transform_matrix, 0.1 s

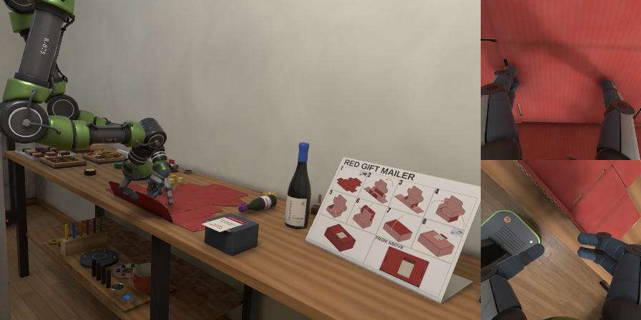R 333 -156 92, 37 13 -92, 78 -59 23, 45, tips 0 -32 129, 12 31 131, -12 31 131. L 505 42 16, 2 0 -100, 1 -100 0, 126, tips 0 75 146, 12 -74 147, -12 -74 146. Base. Camera -256 -1222 463, 67 72 -19, 74 -67 7
right matrix: 0.512 0.776 0.369 0.333 0.797 -0.589 0.133 -0.156 0.320 0.226 -0.920 0.092; gripper: 0.045; thumb: 0.000 -0.032 0.129; index: 0.012 0.031 0.131; middle: -0.012 0.031 0.131
left matrix: 1.000 0.008 0.015 0.505 0.008 -1.000 0.002 0.042 0.015 -0.002 -1.000 0.016; gripper: 0.126; thumb: 0.000 0.075 0.146; index: 0.012 -0.074 0.147; middle: -0.012 -0.074 0.146
base: 0.000 0.000 0.000

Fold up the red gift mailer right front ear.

right matrix: 0.582 0.735 0.348 0.330 0.737 -0.657 0.158 -0.168 0.345 0.164 -0.924 0.060; gripper: 0.046
left matrix: 1.000 0.006 0.003 0.497 0.006 -1.000 0.001 0.043 0.003 -0.001 -1.000 0.006; gripper: 0.116; thumb: 0.000 0.068 0.149; index: 0.012 -0.071 0.148; middle: -0.012 -0.061 0.150
